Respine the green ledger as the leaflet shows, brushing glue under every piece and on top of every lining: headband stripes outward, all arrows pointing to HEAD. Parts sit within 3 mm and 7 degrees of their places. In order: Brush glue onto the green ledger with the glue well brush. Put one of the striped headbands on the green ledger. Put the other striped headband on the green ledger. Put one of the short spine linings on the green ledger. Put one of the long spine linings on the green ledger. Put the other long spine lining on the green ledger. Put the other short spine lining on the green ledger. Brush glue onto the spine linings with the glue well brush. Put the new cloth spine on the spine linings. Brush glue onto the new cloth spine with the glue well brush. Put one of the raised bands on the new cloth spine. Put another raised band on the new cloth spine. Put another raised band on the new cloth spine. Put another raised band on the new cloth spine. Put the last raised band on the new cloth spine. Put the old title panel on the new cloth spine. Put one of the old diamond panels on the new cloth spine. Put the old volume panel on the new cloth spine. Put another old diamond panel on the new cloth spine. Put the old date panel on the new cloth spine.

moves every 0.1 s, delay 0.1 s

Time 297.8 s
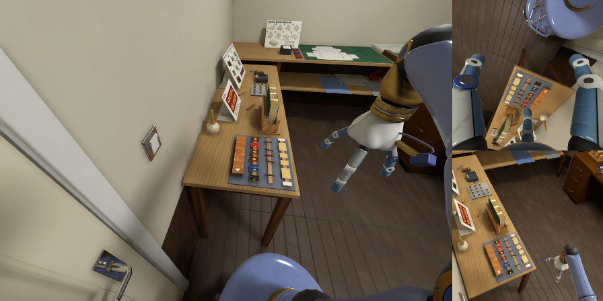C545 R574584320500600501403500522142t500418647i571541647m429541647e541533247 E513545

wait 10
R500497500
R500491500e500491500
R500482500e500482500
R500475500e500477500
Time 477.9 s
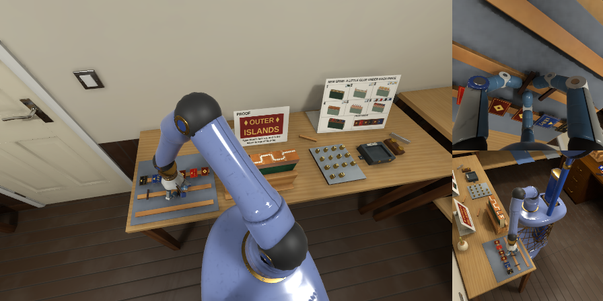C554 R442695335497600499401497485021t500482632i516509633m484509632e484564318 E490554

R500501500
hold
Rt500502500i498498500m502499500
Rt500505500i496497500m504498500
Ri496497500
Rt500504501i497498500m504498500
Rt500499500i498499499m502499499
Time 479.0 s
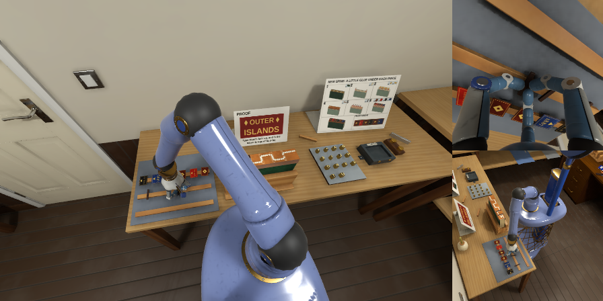C554 R442695335497600499401497485009t500486631i509506631m490507631e484564318 E490554

R507478501i497497498m503498499
R514473502t500504498i497497498m503497498
R519472503
R520473503
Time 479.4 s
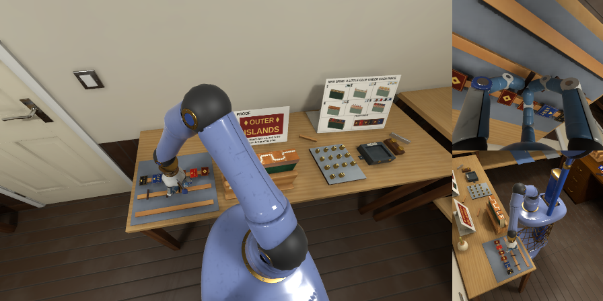C554 R445685335497600500401497485007t500486632i507506631m492506631e489558316 E490554

R521474503
R522474503
R522473503
R521473503
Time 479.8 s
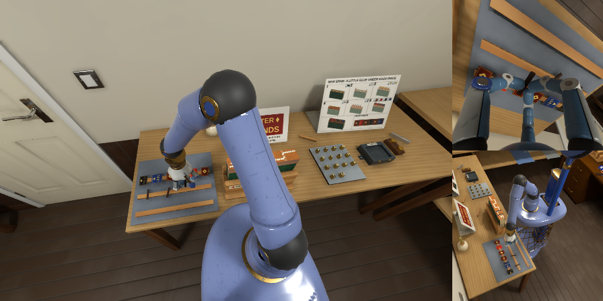C554 R454674336497600500401497485007t500486632i507506631m492506631e500550312 E490554

R521474504
R522474504
R521473503
R521473503500500499500
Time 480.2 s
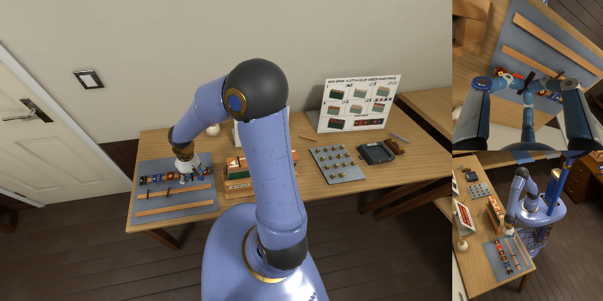C554 R463663338497600500401497485006t500486632i507506631m492506631e510542306 E490554

R521474503
R522474503
R522474503
R522474504
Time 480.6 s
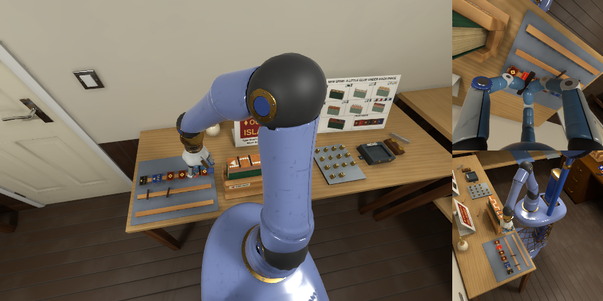C554 R473652339497600500401497485006t500486632i507506631m492506631e518537298 E490554

R524477504
R526480504499500499500
R529483504
R531486505
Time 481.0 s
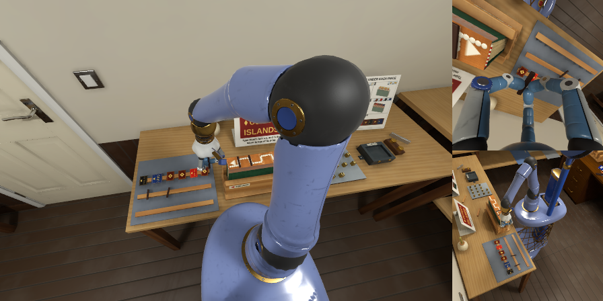C554 R483643340497600500401497485006t500486632i507506631m492506631e523533289 E490554

R532491505500500499500
R533495505
R533498505
R534499505
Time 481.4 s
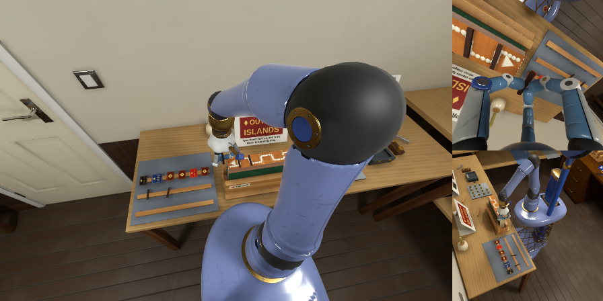C554 R496640342498600500401498485006t500486632i507506631m492506631e526531283 E490554

R534499505500500499500
R534500505
R533500504
R533500505
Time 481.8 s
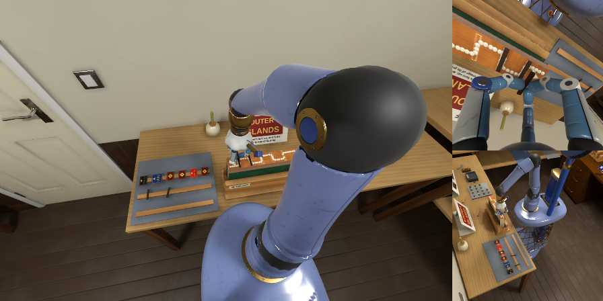C554 R511639344498600499401498485006t500486632i507506631m492506631e528531280 E490554

R534500505
R534500505
R534500505500500498500
R532502504
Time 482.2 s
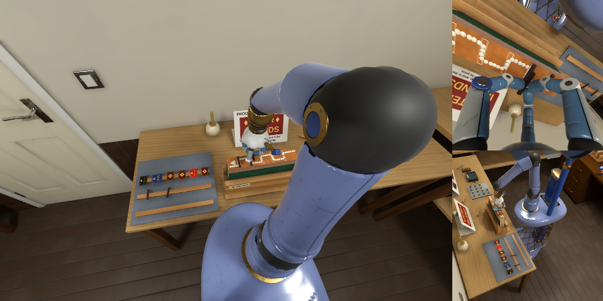C554 R525639346499600499401498485006t500486632i507506631m492506631e530531280 E490554

R523508503
R512513502
R504510501
R501504500
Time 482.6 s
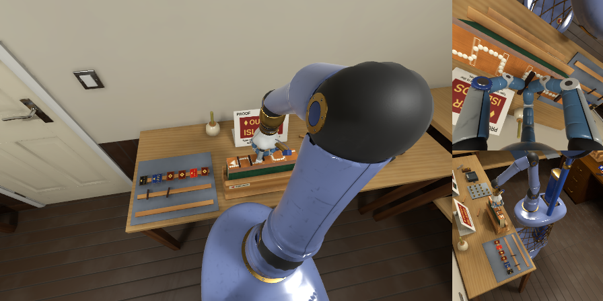C554 R533643347500600499401500485006t500486632i507506631m492506631e532531283 E490554

hold
hold
R500503500
R500507500
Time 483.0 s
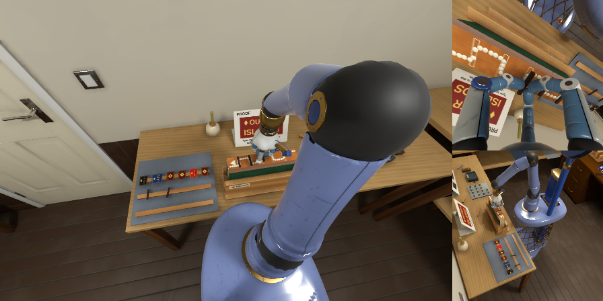C554 R533644347500600500401500485006t500486632i507506631m492506631e532531283 E490554

R500508499
R500507499
R500505500
hold
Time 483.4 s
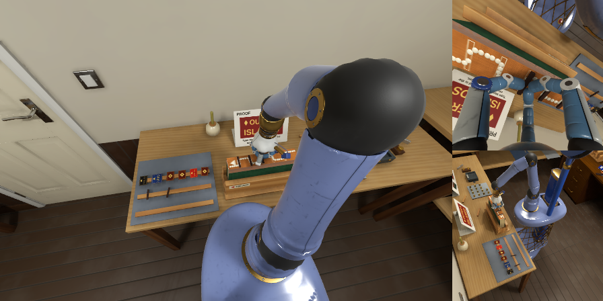C554 R533647347500600499401500485006t500486632i507506631m492506631e532532285 E490554

hold
hold
R500501500
R500502500
hold
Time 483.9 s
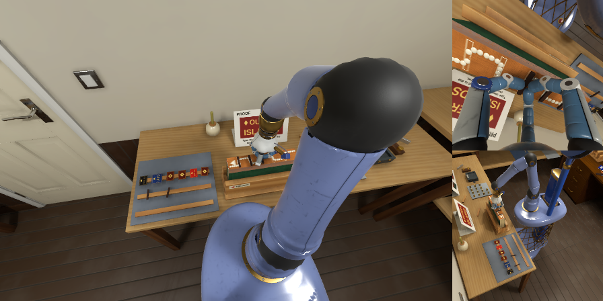C554 R533647347500600499401500485006t500486632i507506631m492506631e533532286 E490554

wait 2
Rt500502499i499498499m501499499
Rt500499500i499500500m501500500
Ri501501500m499500500
Rt500498500i502501500m498501500
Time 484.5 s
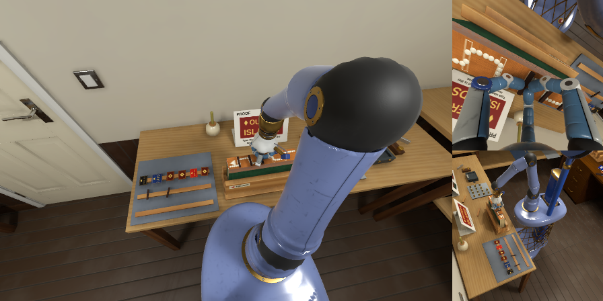C554 R533648347500600499401500485007t500486632i507506631m492506631e533532286 E490554

Rt500498500i503501500m497501500
Rt500497500i504502500m496502500
Ri506502501m495502501
Rm495502501
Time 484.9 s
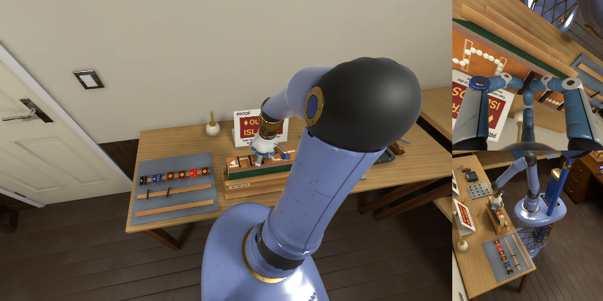C554 R533648347500600499401500485012t500483632i510508631m490507631e533532286 E490554

Ri504501501m496501501
Ri502501501
Rm499500501
Ri501500501
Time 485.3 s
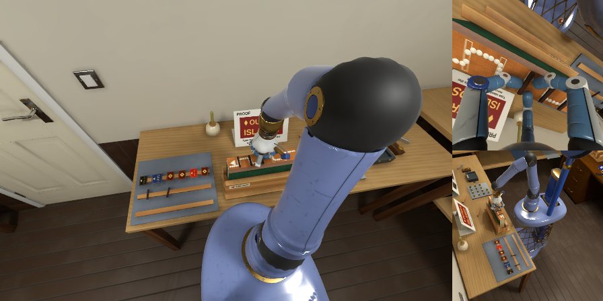C554 R533648347500600499401500485021t500482632i516509633m484509633e533532286 E490554

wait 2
R495496499
R491493498
R491497498
R494504499
R497505500
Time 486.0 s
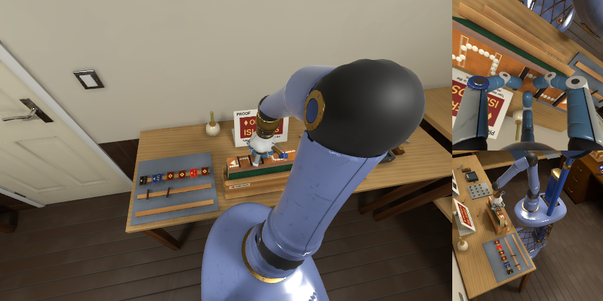C554 R531646347500600500401500485021t500482632i516509633m484509633e532531285 E490554

Rt500500501
hold
hold
R499491500t500499501
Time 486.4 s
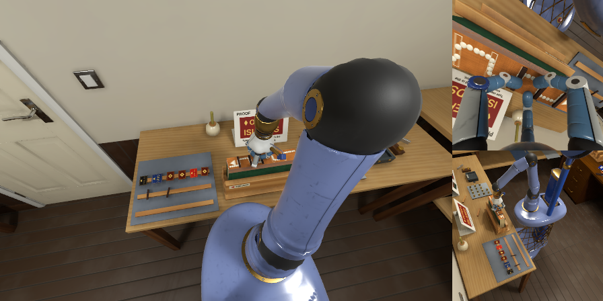C554 R530647347500600500401500485021t500482632i516509633m484509633e532532285 E490554

R496481499
R481478497
R464483494500502501500
R452491493500503501500
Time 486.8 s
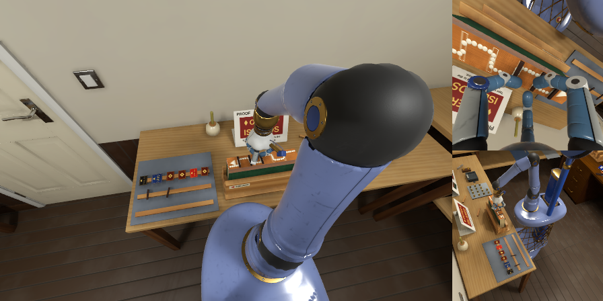C554 R526641346500600500401500485021t500481633i516509633m484509633e530531281 E490554

R446497492500503501500
R444499492500503501500
R443501491500503501500
R443505491500503501500
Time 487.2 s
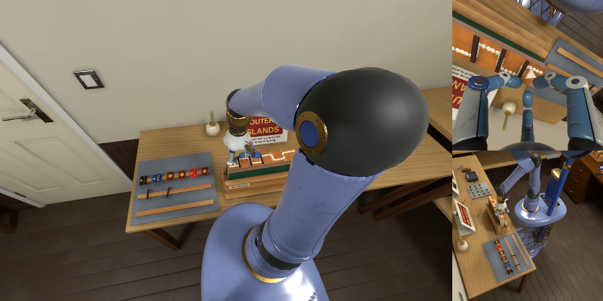C554 R505639343500600500401500489021t500481633i516509633m484509633e528531279 E490554

R445510491500503501500
R447518492500503502500
R450526493500503502500
R453533493500503502500
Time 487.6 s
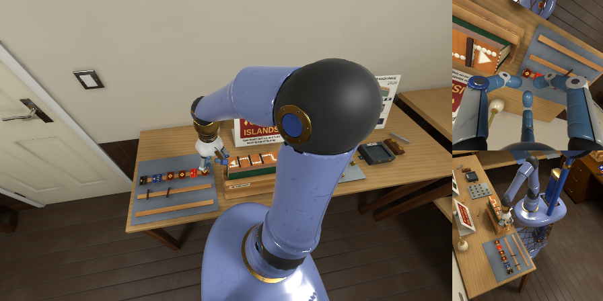C554 R480644339499600500400499494021t500481633i516509633m484509633e521534291 E490554

R456537493500502501500
R458539493500502501500
R457539493500502502500
R458539493500503502500
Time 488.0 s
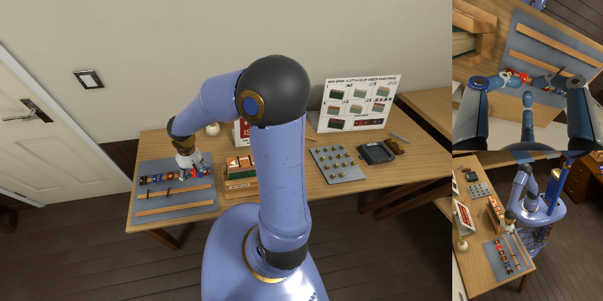C554 R464657336499600500400499497021t500481633i516509633m484509633e512539302 E490554

R458539494501503501500
R458539494501503501500
R458539494
R460538494500502501500
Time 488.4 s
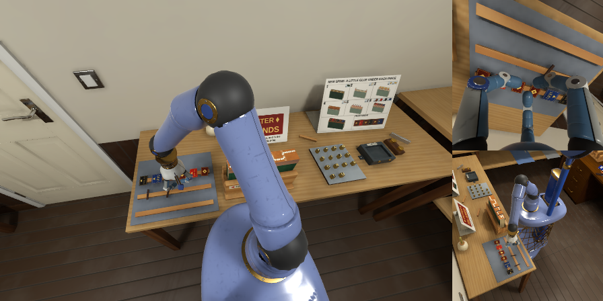C554 R446673334498600500400498501021t500481633i516509633m484509633e496550311 E490554

R464536495501502501500
R476530496
R489523498501501501500
R497513500
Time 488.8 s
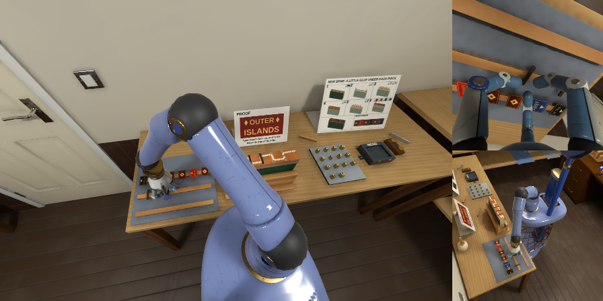C554 R432687332498600500400498503021t500481633i516509633m484509633e482563314 E490554

R500505501500500501500
hold
hold
R500504501
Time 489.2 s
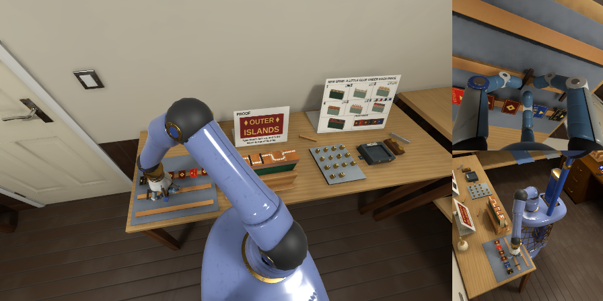C554 R431691331497600500400497504021t500481633i516509633m484509633e480565315 E490554

R500509501500501500500
R500511501
R500509501
R500505500
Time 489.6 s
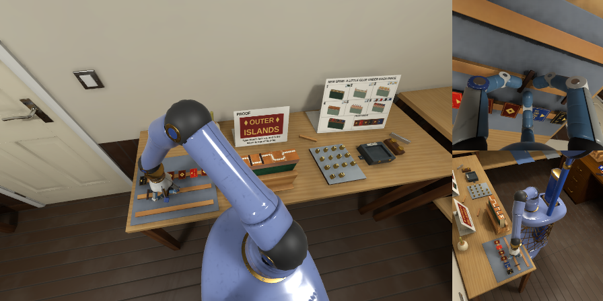C554 R430694332497600500400497504021t500481633i516509633m484509633e479567315 E490554

hold
hold
Rt500504501i496497500m504497500
hold
Rt500504501i496497500m504498500
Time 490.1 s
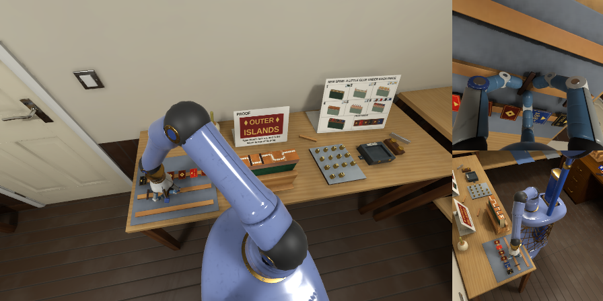C554 R430695332497600500400497505019t500482632i515509633m485509633e479568316 E490554

Rt500499500i499500499m501500499
Rt500501499i497498498m503498498
Rt500502498i496498497m504498497
R500497500m504498498
